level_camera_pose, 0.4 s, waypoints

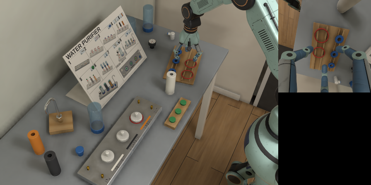R 221 1081 1193, 0 100 -1, -80 0 60, 69, tips 0 -42 147, 37 21 146, -37 21 147. Base. Camera 1189, 0 75 66, 100 0 0
R555770548500600499420500560069t500500500i500500500m500500500 B500500500

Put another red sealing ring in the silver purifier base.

R563781558500600500429500570069m499501500
